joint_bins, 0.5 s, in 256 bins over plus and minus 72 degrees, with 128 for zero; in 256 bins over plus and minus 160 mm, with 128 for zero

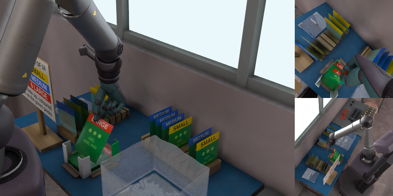R joints 14 28 43 115 -21 42 19, 372 167 136, -55 -13 -83, 76 35 -56, 0, tips 16 39 123, 17 54 125, 6 45 64, -10 42 58, -22 41 52. Torso joints 683. Base. Camera 51 -711 707, 43 77 -48, 87 -49 1

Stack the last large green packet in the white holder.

125 123 127 134 128 125 135 0 128 128 128 128 128 128 128 128 128 128 128 128 128 128 128 128 128 128 128
